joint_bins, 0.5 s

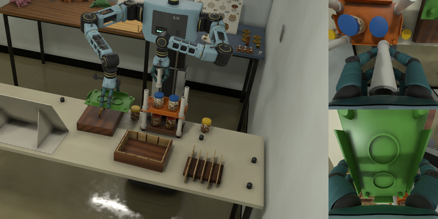R joints 85 41 -100 87 86 -76 -133, 522 -202 190, 1 0 -100, -100 0 -1, 112, tips 18 -77 124, 19 79 123, -19 79 123, -19 -78 123. L joints 77 23 -80 114 -99 99 1, 364 20 273, 0 1 -100, 3 -100 -1, 16, tips 18 17 131, 19 -16 131, -19 -6 128, -19 7 128. Torso joints 799. Base. Camera 2050 323 1247, -82 -13 -56, -21 97 9

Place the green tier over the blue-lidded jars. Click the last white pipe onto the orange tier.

128 128 128 128 128 128 128 255 128 128 128 128 128 128 128 128 128 128 128 128 112 110 107 108 105 109 129 3 128 128 128 128 128 128 128 128 128 128 128 128 128 128 128 128
